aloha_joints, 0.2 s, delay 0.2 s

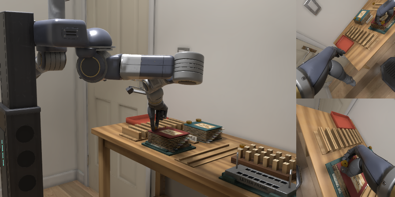R joints 47 89 -108 117 56 -44 43, 422 -74 75, -1 0 -100, 75 67 0, 19, tips 14 29 124, 23 62 125, 6 63 126, -10 43 56, -22 42 51. L joints 87 79 -45 130 98 -103 27, 307 276 259, -12 0 -99, -96 24 12, 96, tips 15 12 123, 21 -106 124, 4 -106 125, -13 -107 122, -28 -104 102. Torso joints 567. Base. Camera -396 -1170 443, 57 80 -18, 81 -58 2
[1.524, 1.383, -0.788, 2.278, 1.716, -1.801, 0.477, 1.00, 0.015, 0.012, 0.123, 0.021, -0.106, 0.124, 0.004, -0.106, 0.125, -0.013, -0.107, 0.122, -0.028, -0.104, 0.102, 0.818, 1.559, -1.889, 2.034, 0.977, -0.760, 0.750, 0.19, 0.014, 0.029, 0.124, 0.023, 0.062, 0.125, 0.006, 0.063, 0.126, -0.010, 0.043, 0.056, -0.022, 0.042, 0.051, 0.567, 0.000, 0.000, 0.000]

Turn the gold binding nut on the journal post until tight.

[1.527, 1.376, -0.793, 2.281, 1.709, -1.800, 0.473, 1.00, 0.015, 0.012, 0.123, 0.021, -0.106, 0.124, 0.004, -0.106, 0.125, -0.013, -0.107, 0.122, -0.028, -0.104, 0.102, 0.566, 1.339, -1.776, 2.069, 0.621, -1.531, 1.629, 0.04, 0.017, 0.043, 0.120, 0.022, 0.056, 0.124, 0.005, 0.054, 0.122, -0.010, 0.043, 0.056, -0.021, 0.041, 0.052, 0.569, 0.000, 0.000, 0.000]
